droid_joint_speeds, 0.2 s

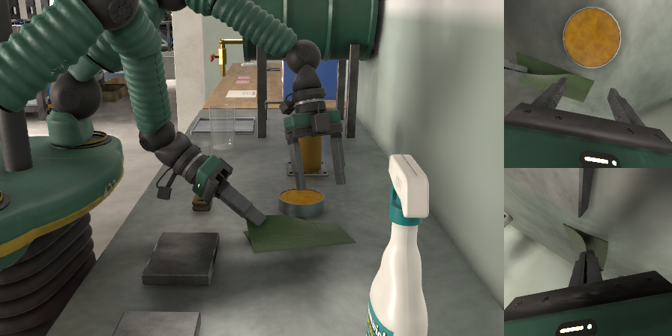R joints -25 45 34 120 -107 69 97, 483 53 34, 79 -18 -58, -32 69 -65, 2. L joints 13 39 14 86 12 48 -72, 603 152 82, 17 -30 -94, 87 49 0, 80. Torso joints 629. Base. Camera 605 -837 431, -14 94 -31, 99 14 -1

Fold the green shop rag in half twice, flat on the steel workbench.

[0.01, -0.02, 0.00, 0.02, 0.00, 0.00, 0.01, 1.00, 0.00, 0.00, 0.00, 0.01, 0.00, 0.00, 0.00, 0.27, 0.000, 0.000, 0.000, 0.00]
